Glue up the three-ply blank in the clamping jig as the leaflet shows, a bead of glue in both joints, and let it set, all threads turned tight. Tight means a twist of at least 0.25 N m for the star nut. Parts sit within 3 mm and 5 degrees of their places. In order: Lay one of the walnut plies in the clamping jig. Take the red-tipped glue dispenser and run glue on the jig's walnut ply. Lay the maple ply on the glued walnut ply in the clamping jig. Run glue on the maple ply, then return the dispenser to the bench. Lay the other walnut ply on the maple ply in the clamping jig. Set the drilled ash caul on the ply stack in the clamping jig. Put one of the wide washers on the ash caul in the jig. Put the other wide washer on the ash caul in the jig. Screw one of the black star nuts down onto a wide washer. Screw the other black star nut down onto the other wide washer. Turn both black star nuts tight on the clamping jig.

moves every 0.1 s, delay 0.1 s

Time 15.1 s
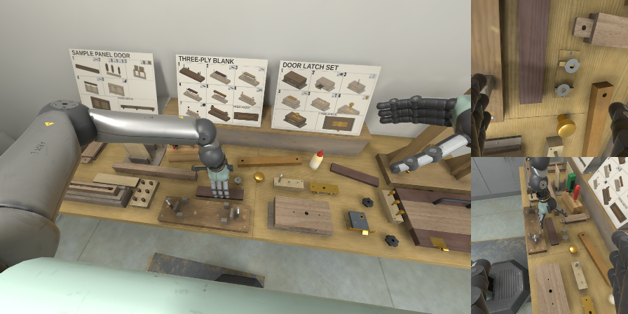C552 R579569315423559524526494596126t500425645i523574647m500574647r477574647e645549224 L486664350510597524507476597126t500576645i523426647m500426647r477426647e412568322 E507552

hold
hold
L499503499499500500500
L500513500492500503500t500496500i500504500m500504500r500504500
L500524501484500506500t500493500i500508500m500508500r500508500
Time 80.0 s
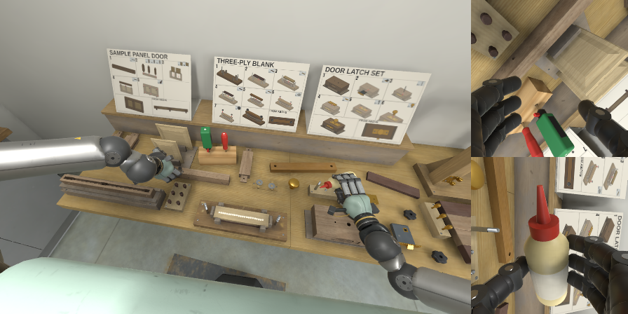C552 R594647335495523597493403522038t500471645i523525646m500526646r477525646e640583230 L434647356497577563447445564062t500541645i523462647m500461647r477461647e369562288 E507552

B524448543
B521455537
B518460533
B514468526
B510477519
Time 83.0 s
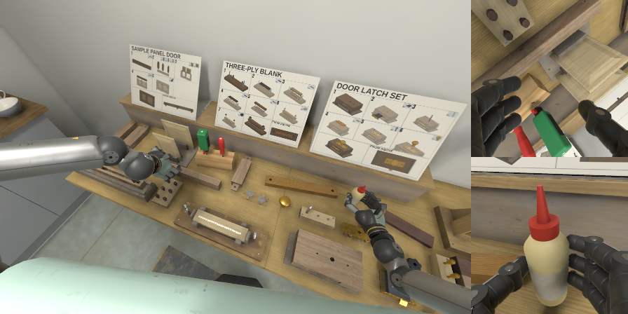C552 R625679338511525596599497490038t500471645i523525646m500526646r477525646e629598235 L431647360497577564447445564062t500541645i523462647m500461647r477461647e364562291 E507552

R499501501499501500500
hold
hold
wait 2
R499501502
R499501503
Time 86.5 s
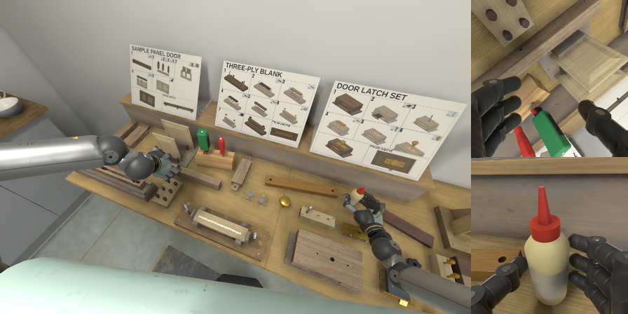C552 R626684339511530595599499488045t500467645i523530646m500530647r477529647e628599236 L431647360497577564447445564062t500541645i523462647m500461647r477461647e364562291 E507552

Rt500489500i500512500m500511500r500512500
Rm500508500r500509500
hold
hold
hold
Rr500501500
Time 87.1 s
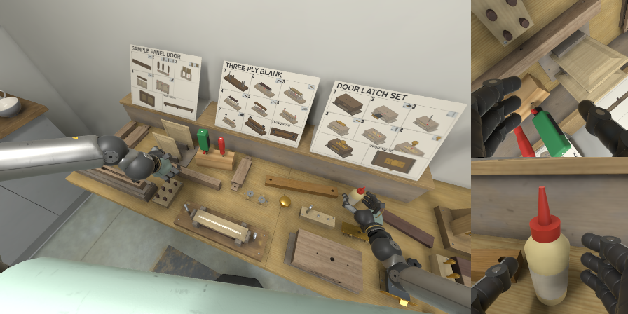C552 R626684340511530595599499488069t500456645i523543646m500542647r477543647e628599236 L431647360497577564447445564062t500541645i523462647m500461647r477461647e364562291 E507552

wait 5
R499499497
R498496488
R497493480
R496490476
R500489476498499498500
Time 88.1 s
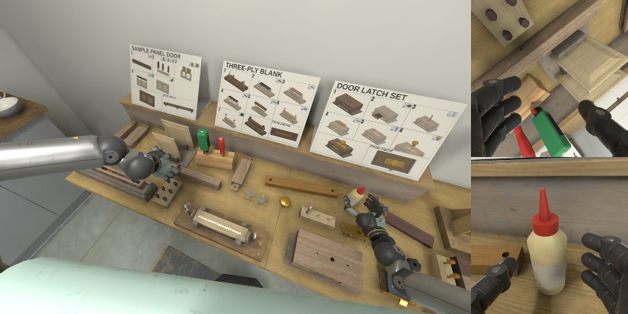C552 R625681334511530595599499488069t500456645i523543646m500542647r477543647e630597233 L431647360497577564447445564062t500541645i523462647m500461647r477461647e364562291 E507552

R512487478490497494500
R524486483481495490500
R533487489473491486500
R536490492469487484500
R534493493468485485500
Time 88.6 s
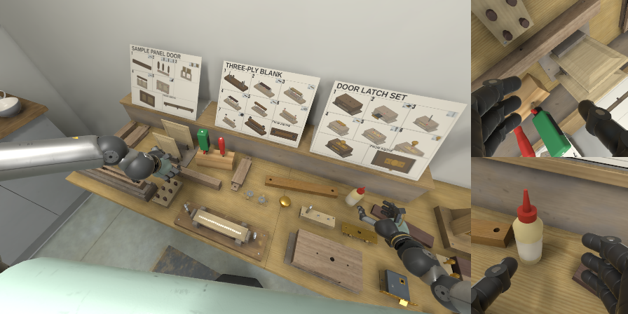C552 R634675323510552585599483499069t500455645i523543646m500542647r477543647e640574228 L431647360497577564447445564062t500541645i523462647m500461647r477461647e364562291 E507552

R532494494468484487500
R530497494468483490500
R531499495468482491500
R531502496469481493500
R531505496471481497500
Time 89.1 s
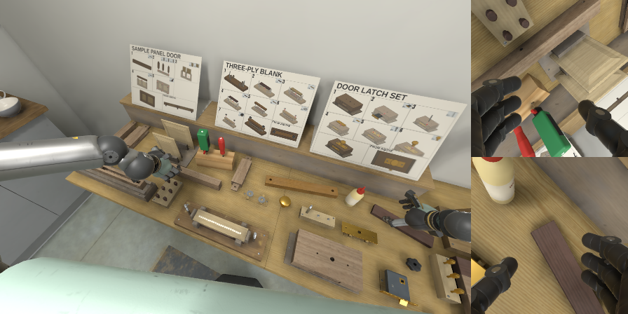C552 R652673318507589546586471543069t500455645i523543646m500543647r477543647e642562229 L431647360497577564447445564062t500541645i523462647m500461647r477461647e365562291 E507552

R529507496472481499500
R524508497477484500500
R519507498483488501500
R510504499490493501500
R501502500
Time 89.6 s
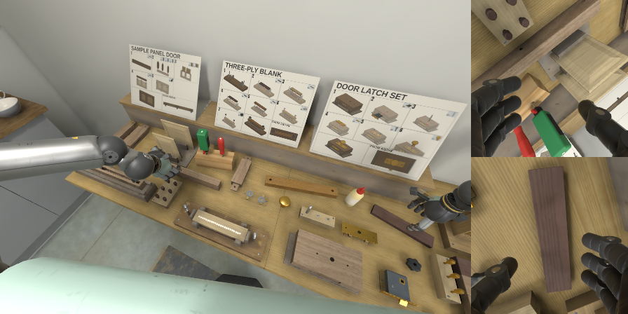C552 R668676314502600505566495575069t500455645i523543646m500543647r477543647e636576251 L431647360497577564447445564062t500541645i523462647m500461647r477461647e364562291 E507552

hold
hold
hold
hold
R499502502
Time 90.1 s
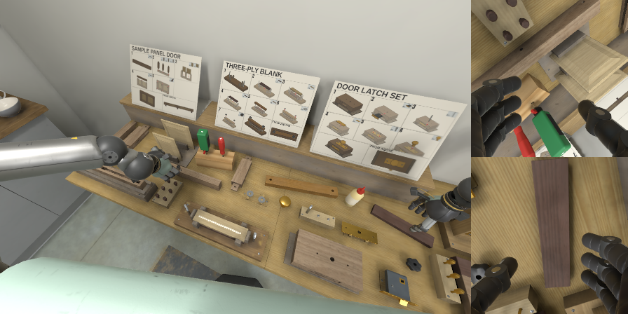C552 R668676314501600502564497577069t500455645i523543646m500543647r477543647e635576255 L431646360497577564447445564062t500541645i523462647m500461647r477461647e364562291 E507552

R498502502
hold
hold
hold
R500512503t500503500i500496500m500496500r500497500
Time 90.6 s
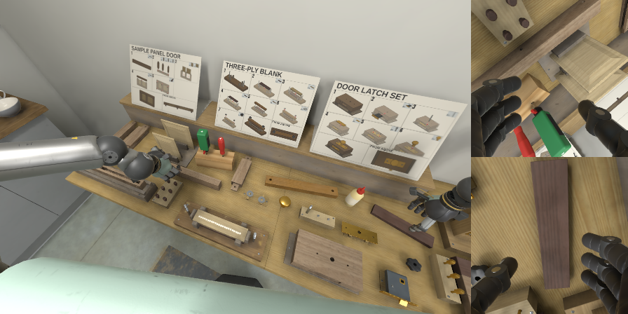C552 R668677314501600502564497577069t500455645i523543646m500543647r477543647e635577255 L431647360497577564447445564062t500541645i523462647m500461647r477461647e364562291 E507552

R500523504t500502500i500499500m500499500r500499500
R500529505t500508499i500496500m500496500r500496500
R501530505500500499500t500502500i500498500m500498500r500498500
R501526505t500504500i500497500m500497500r500497500
R500521503t500499500i500499500m500499500r500499500
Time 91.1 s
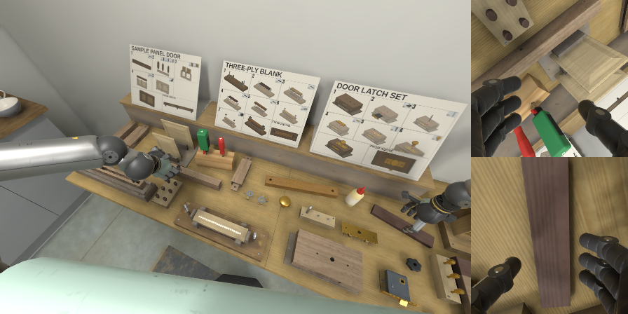C552 R669688316501600502564497577062t500460645i523540646m500539647r477540647e631583261 L431647360497577564447445564062t500541645i523462647m500461647r477461647e364562291 E507552

R499516502
R499513501
R499508500
hold
hold
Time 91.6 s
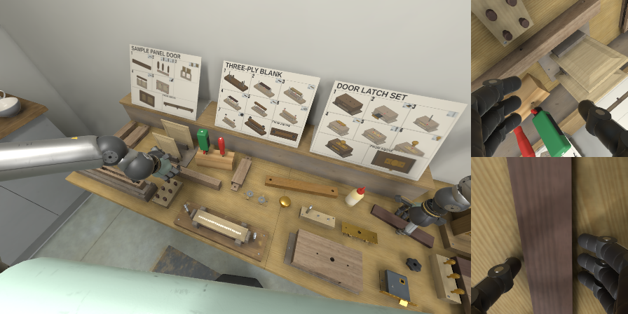C552 R670696317502600502564497577062t500459645i523539647m500539647r477539647e626588267 L431647360497577564447445564062t500541645i523462647m500461647r477461647e364562291 E507552

hold
R498501501
hold
R497501500
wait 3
Rt500503500i500497500m500497500r500496500
Rt500505500i500495500m500495500r500495500
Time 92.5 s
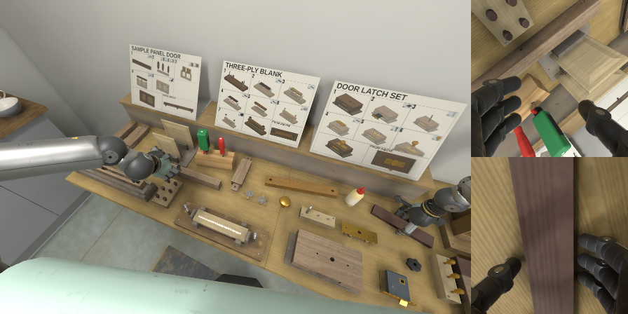C552 R669696316502600502564497577061t500460645i523539647m500539647r477539647e626588267 L431647360497577564447445564062t500541645i523462647m500461647r477461647e364562291 E507552

Ri500495500m500495500r500495500
Rt500505500i500495500m500495500r500495500
Rt500505500i500495500m500495500r500495500
Rt500505500i500495500m500495500r500495500
Rt500505500i500495500m500495500r500495500
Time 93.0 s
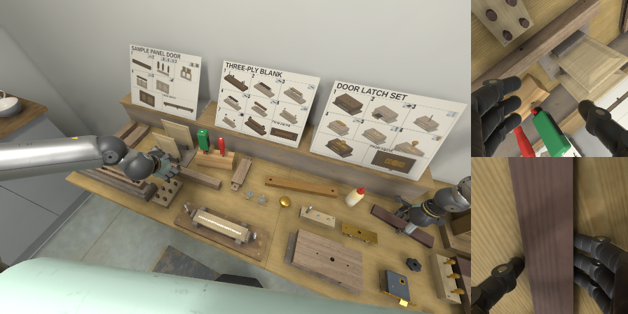C552 R669696316502600502564497577051t500464645i523533647m500532647r477532647e626588267 L431647360497577564447445564062t500541645i523462647m500461647r477461647e364562291 E507552

Rt500501500i500495500m500495500r500494500
Rt500503500i500499500m500499500r500498500
Rt500510498i500497499m500496499r500496499
Rt500517496i500494498m500493498r500494498
Rt500518496i500492498m500492498r500492498
R499495501t500518496i500491498m500491498r500491498
R499484501
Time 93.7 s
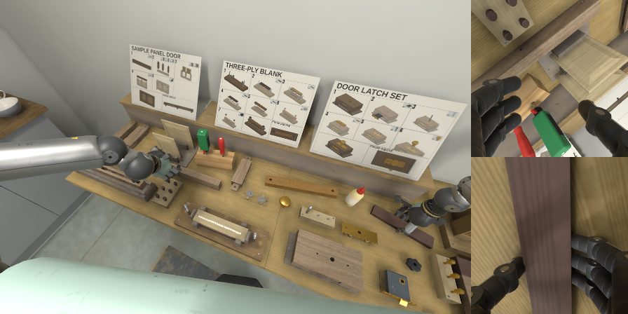C552 R669696316502600502564497577045t500466645i523529646m500529647r477529647e626588267 L431647360497577564447445564062t500541645i523462647m500461647r477461647e364562291 E507552

R497474501e517480480
R492467500500499499500
R485460501500496499500
R478451502501493498500
R471447502501490498500
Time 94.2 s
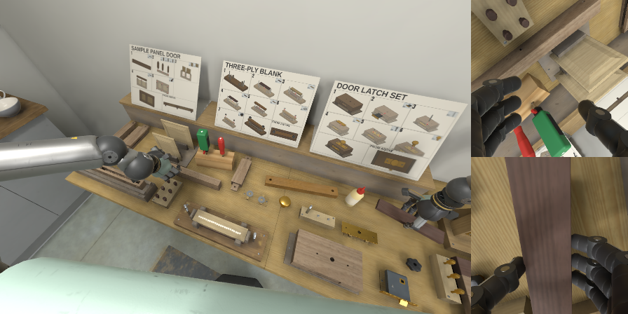C552 R665678316504600503561495579045t500467645i523529646m500529647r477529647e634578256 L431646360497577564447445564062t500541645i523462647m500461647r477461647e364562291 E507552

R464448502501487498500
R454457504501482497500
R444472504500477497500
R438486505500472497500
R436496505500468497500
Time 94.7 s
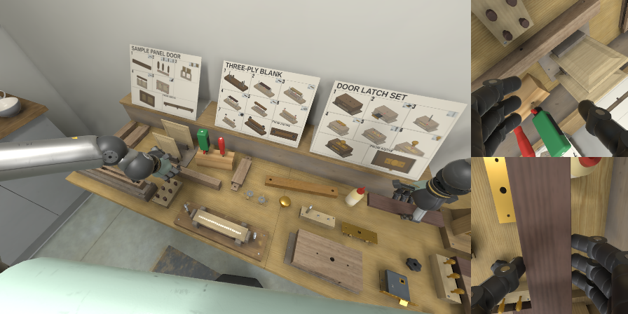C552 R641655317508599508531490595045t500467645i523529646m500529647r477529647e640567245 L431646360497577564447445564062t500541645i523462647m500461647r477461647e364562291 E507552

R435501504499466497500
R434502504498463497500e498504507
R434502504498461496500e498498513
R433502504498460497500e497493519
R435502504498460497500e495489524
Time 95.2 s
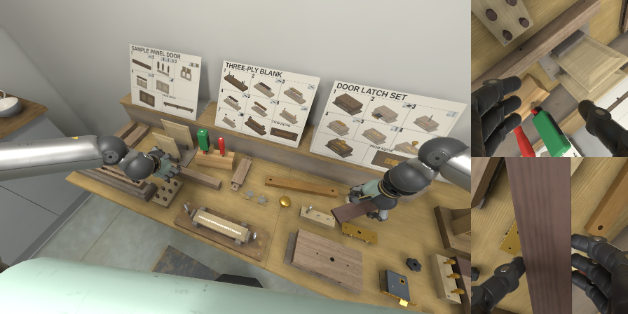C552 R606655318509599513463491592045t500467645i523529646m500529647r477529647e638570253 L431646360497577564447445564062t500541645i523462647m500461647r477461647e364562291 E507552

R434502505498458497500e492489529
R435502505498458498500e487486534
R435502504497458498500e484481538
R434501504497457498500e477476543
R434501504498457498500e471476543
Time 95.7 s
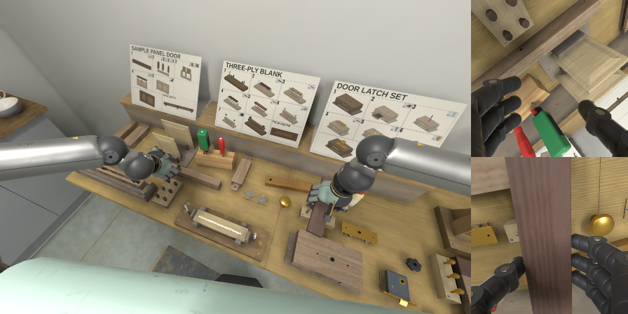C552 R570656319503599514407497537045t500467645i523529646m500529647r477529647e628565277 L431647360497577564447445564062t500541645i523462647m500461647r477461647e364562291 E507552

R435502504498458498500e467481540
R435501504498459498500e464489536
R435501504497461498500e460496533
R436502505497462498500e459499529
R435502505497464499500e454498526
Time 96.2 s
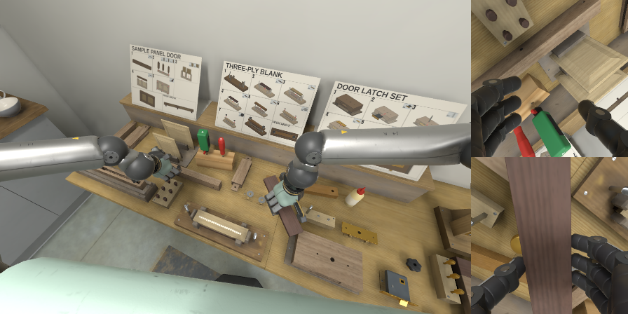C552 R536656320498599510408502461045t500467645i523529646m500529647r477529647e604558303 L431647360497577563447445564062t500541645i523462647m500461647r477461647e365562291 E507552

R434502505497466499500
R435505504497468499500
R434508504496470499500
R440516504496475498500
R450528504497481498500
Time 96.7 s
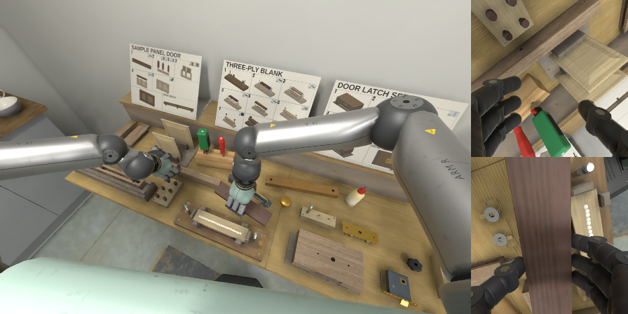C552 R501658321497600501447499415045t500467645i523529646m500529647r477529647e571559317 L432646360497577564447445564062t500541645i523462647m500461647r477461647e365561291 E507552

R463534503497487499500
R476530502498493500500
R488521502499497500500e491505499
R496510502500499500500e502498500
R499503502
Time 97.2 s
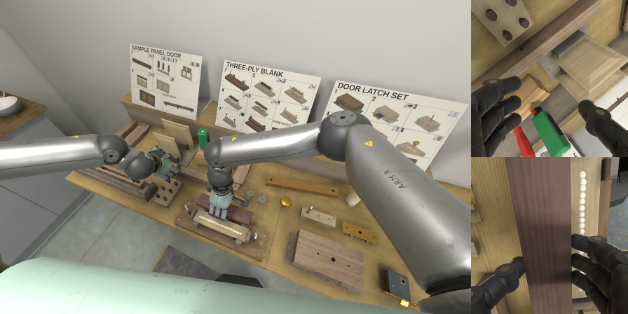C552 R487672322499600497463497407045t500467645i523529646m500529647r477529647e550568316 L432646360497577563447445564062t500541645i523462647m500461647r477461647e366562291 E507552

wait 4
R499502502
hold
hold
R499502501
R497504495
